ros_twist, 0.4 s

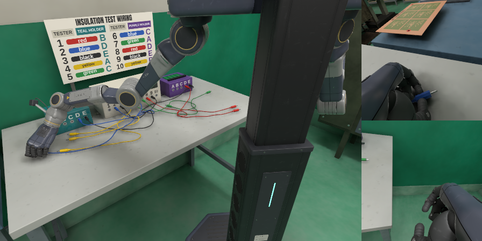R 443 -337 155, -4 40 -91, 100 9 0, 12, tips 17 28 106, 17 66 108, 6 43 74, -10 40 66, -21 39 59. L 127 833 -3, 10 39 -91, 97 -23 0, 0, tips 18 -35 105, 19 -57 107, 7 -44 70, -10 -40 62, -21 -39 56. Base. Camera -598 273 532, 87 -3 -50, -6 -100 -3

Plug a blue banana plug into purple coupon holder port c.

right_twist: {linear: {x: 0.000, y: 0.001, z: 0.000}, angular: {x: 0.00, y: 0.00, z: 0.00}}
right_gripper: {position: 0.012}
right_thumb: {thumb_x: 0.000, thumb_y: 0.000, thumb_z: 0.000}
right_index: {index_x: 0.000, index_y: 0.000, index_z: 0.000}
right_middle: {middle_x: 0.000, middle_y: 0.000, middle_z: 0.000}
right_ring: {ring_x: 0.000, ring_y: 0.000, ring_z: 0.000}
right_little: {little_x: 0.000, little_y: 0.000, little_z: 0.000}
left_twist: {linear: {x: 0.016, y: -0.086, z: 0.134}, angular: {x: -0.01, y: -0.03, z: -0.10}}
left_gripper: {position: 0.000}
left_thumb: {thumb_x: -0.001, thumb_y: 0.017, thumb_z: 0.010}
left_index: {index_x: -0.003, index_y: -0.014, index_z: 0.012}
left_middle: {middle_x: 0.000, middle_y: 0.000, middle_z: -0.009}
left_ring: {ring_x: 0.000, ring_y: -0.001, ring_z: -0.007}
left_little: {little_x: -0.001, little_y: 0.000, little_z: -0.006}
cmd_vel: {linear: {x: 0.000, y: 0.000}, angular: {z: 0.000}}
